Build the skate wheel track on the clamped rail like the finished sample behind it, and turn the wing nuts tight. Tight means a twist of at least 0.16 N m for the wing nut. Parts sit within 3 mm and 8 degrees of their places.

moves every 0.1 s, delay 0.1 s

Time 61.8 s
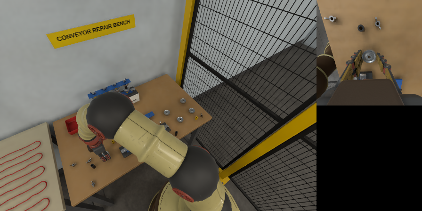C552 R418724330500600500446500584047e477573296

R507447502
R516452507
R528461513
R539471518
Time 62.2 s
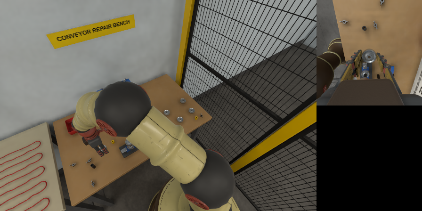C552 R423701332499600500446499584047e491558292

R545479521
R547486521
R548493522
R548497522
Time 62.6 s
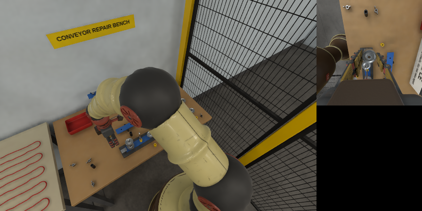C552 R441693341499600500446500584047e502552293

R548499523
R549500522
R548500521
R540503518
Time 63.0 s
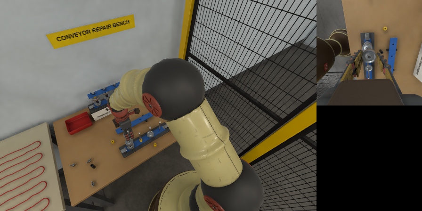C552 R461693351499600499446500584047e512550295

R528508513
R516509507
R507505502
hold
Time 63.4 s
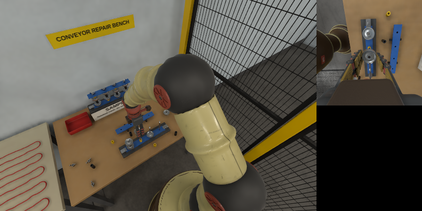C552 R471697355500600500446500584047e513551298

hold
hold
R502500500
R501502500
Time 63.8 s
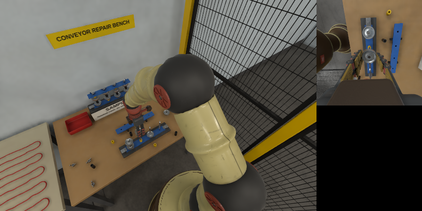C552 R471697356500600500446500584047e513551298

R501504499
R501504499
R502502499
R502500499
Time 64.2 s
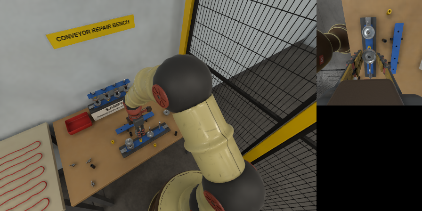C552 R471699356500600500446500584047e513552299

hold
hold
R501512499
R501528499
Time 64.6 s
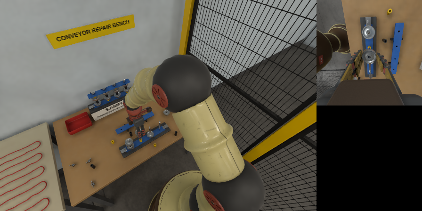C552 R471701356500600500446500584047e511553300

R501541500
R502545500
R502537499501500501500
R502525499
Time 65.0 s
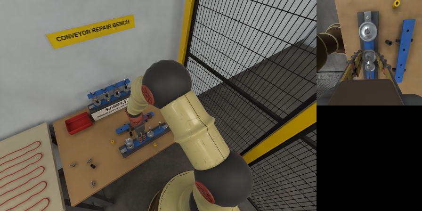C552 R471719355500600499446501584047e505562309

R502511499
hold
hold
hold
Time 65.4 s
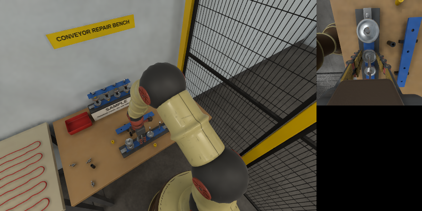C552 R471723356500600500446500584047e504564310

R501500500500500500514
hold
hold
hold
R501498499
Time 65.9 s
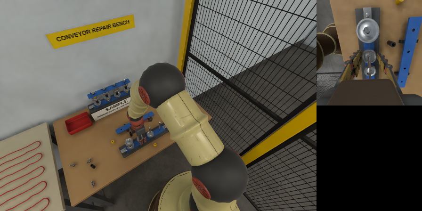C552 R471723356500600500446500584060e504564311

hold
R502495499
R501485500
R501472500
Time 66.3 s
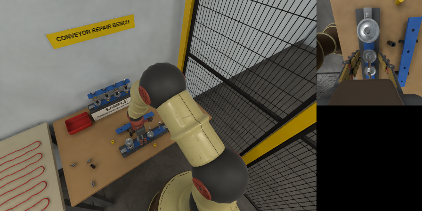C552 R471721355500600500446500584061e505563309

R501459499
R500450499
R492450499
R482458499
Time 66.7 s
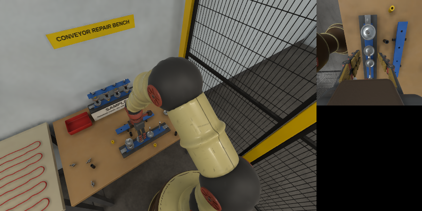C552 R470702355499600501446499584061e511553300

R466475500
R454491500
R448499499
R447499498
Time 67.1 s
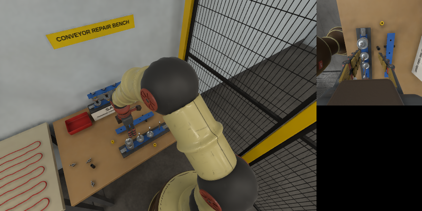C552 R452696355501600501446500584061e504554299

R448498498
R450500498
R455510498
R463522499
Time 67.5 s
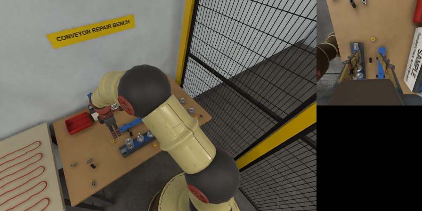C552 R431697355501600500446500584061e492561302

R479536500
R493543500
R501538499
R502527499
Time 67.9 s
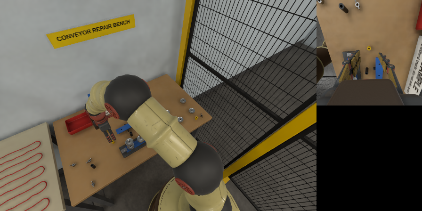C552 R425714355501600500446500584061e484571307

R502514499
hold
hold
hold
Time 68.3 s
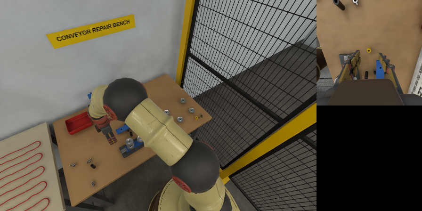C552 R425718355500600500446500584061e482573308

R500508498500500500471
R499518497
R499525497
R499523499
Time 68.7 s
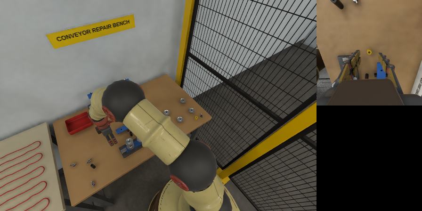C552 R424725354500600500446500584061e479577310

R501519499
R502513498
R502506499
hold
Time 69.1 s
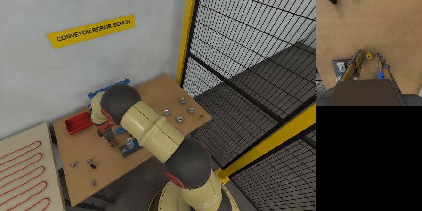C552 R424732354500600500446500584034e477581311

hold
hold
R501498499500500500477
hold
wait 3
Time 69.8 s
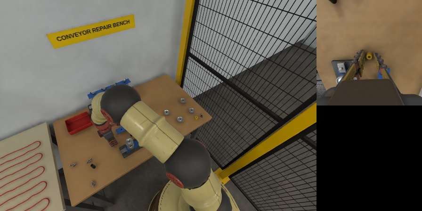C552 R424732354500600500446500584031e477582311

hold
hold
hold
hold
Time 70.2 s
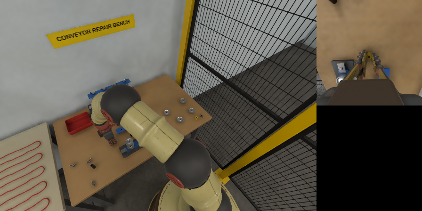C552 R424732354500600500446500584016e477582311

hold
R501491500
R501478500
R501462499
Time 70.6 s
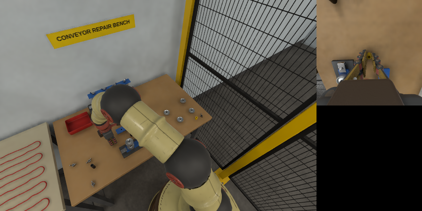C552 R424731354500600500446500584016e478581311

R502451498
R501445499
R501443500
R507448498499499500500
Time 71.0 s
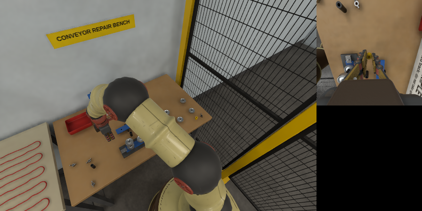C552 R424709354500600501446499584015e486566304

R518456495
R532470491
R544484488
R552496485
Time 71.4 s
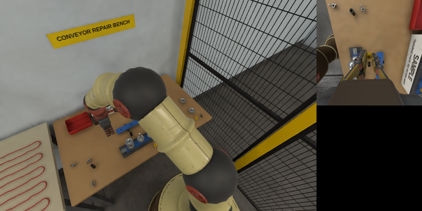C552 R433693351499600500445499584016e498556297

R553500485
R545504487
R531508491
R518509494
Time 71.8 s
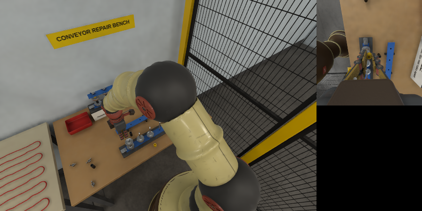C552 R452695346499600500445499584016e506551294

hold
hold
hold
R502498499
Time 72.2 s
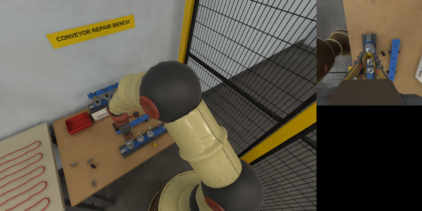C552 R455697345500600500445500584015e507551294

hold
R502499500
R501501500
R501503500
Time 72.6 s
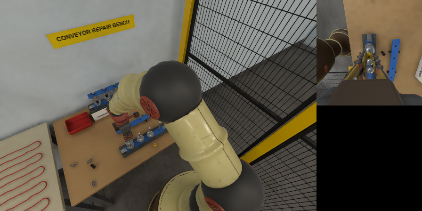C552 R455697345500600500445500584015e507551294

R501504500
R501505499
R502503499
hold
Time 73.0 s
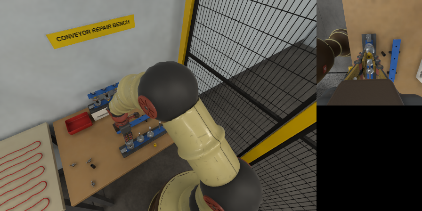C552 R455700345500600500445500584015e506553295

hold
hold
R502508499
R502517499
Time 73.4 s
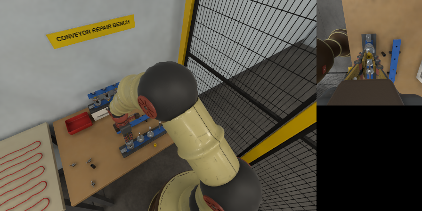C552 R456700346499600500445500584015e506553295

R502520499
R502516500
R502508499
hold
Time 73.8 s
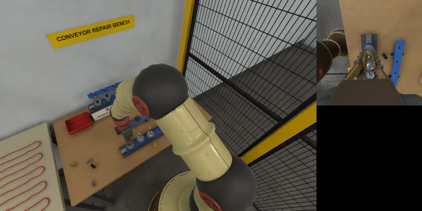C552 R456707346500600500445500584015e503556299

R502501499
hold
R502501499500500500516
hold
hold
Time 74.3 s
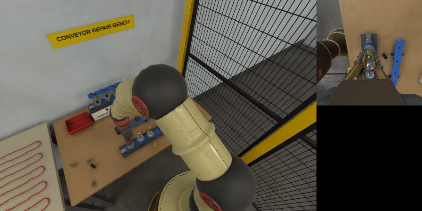C552 R455707346499600500445500584015e502556299

hold
hold
hold
R501496499
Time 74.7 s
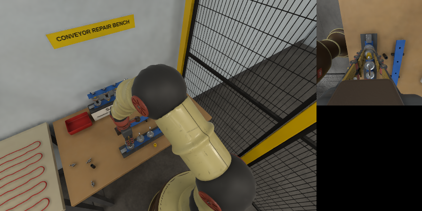C552 R456708345500600500445500584032e502557299

R501486499
R499474498500501500500
R489469492500504500500
R477473485500507500500
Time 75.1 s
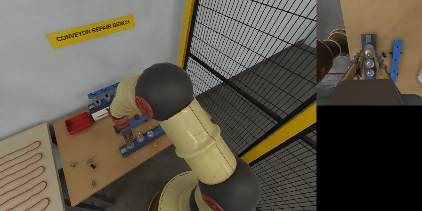C552 R455701345499600500446500584032e505554296

R465484479500510500500
R459495475500512500500
R457502474500512500500
R458505474499512500500
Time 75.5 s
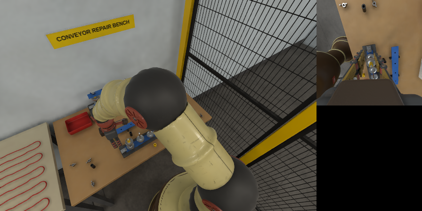C552 R439696336500600501460499592032e501553291

R459509474499512501500
R460513475500512501500
R460516475500512501500
R460517475499512501500
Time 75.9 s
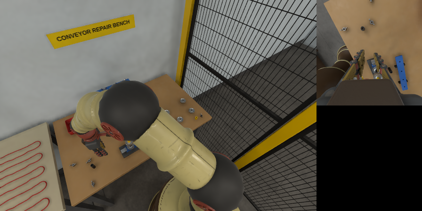C552 R419702324501600501479499598032e486560288

R462519476499512501500
R466521479500511501500
R478522486500507501500
R490519493500504502500
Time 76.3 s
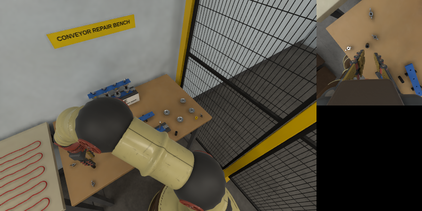C552 R405711316501600501493499600032e475568287

R498511498
hold
hold
R501499499
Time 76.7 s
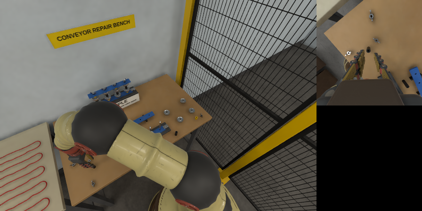C552 R404714315500600500495499600032e473570287

hold
hold
hold
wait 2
R499508498
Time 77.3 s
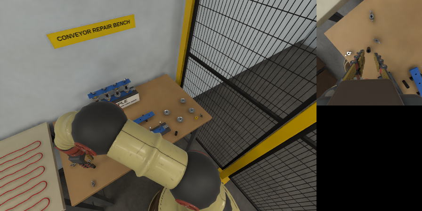C552 R404714315499600500495500600032e473570287

R498519498
R498525498
R498523499500500500500
R500518499
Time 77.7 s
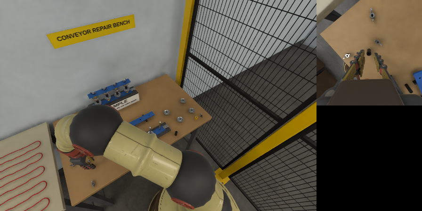C552 R402722315500600500495500600032e469575288

R502512499
R501505499
hold
hold
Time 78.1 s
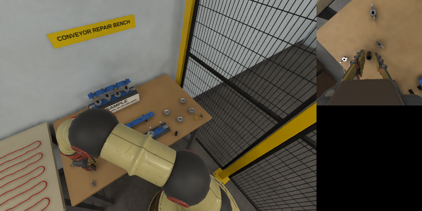C552 R402728314500600500495500600032e467579289

hold
R502498500
hold
R502497500
hold
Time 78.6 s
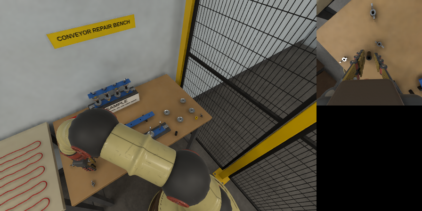C552 R402728314500600500495500600032e467579289

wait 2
R502498500500500500477
hold
R501498499
hold
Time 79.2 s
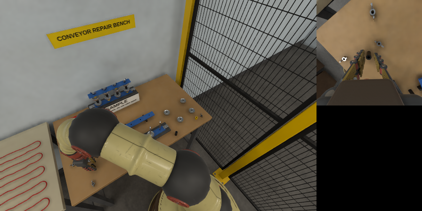C552 R403728315500600500495500600028e467579289

hold
hold
hold
hold
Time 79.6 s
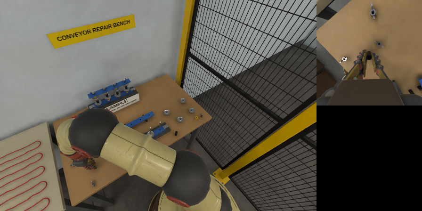C552 R403728314500600500495500600016e467579289

R502491500
R502479500
R504464501500498500500
R508454504500496500500
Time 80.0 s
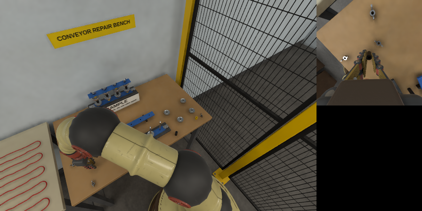C552 R403723315500600500495500600016e471573288

R518454509500494500500
R530462516500492499500
R538469521500491499500
R540471523500491499500
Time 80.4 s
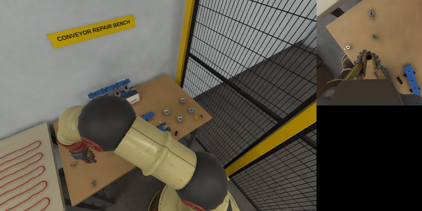C551 R412705320499600500485499599016e483562288

R541471523500491499500
R541472523500491499500
R542475523500491499500
R543480525500491499500
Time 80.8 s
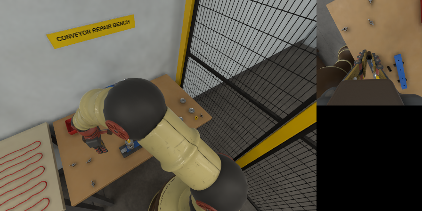C552 R428694330499600500472500596016e497553288

R545487526500491499500
R546493527500491499500
R547497527501491499500
R548499527501491499500
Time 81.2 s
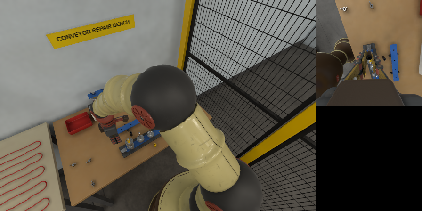C552 R447689341499600499459500591016e507549290

R547499526501491499500
R546500525501491499500
R539503522501493499500
R528509515500496499500
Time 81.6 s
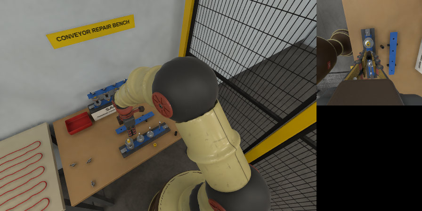C552 R464690351499600500449500586016e514548292

R516510508
R507505503
hold
hold
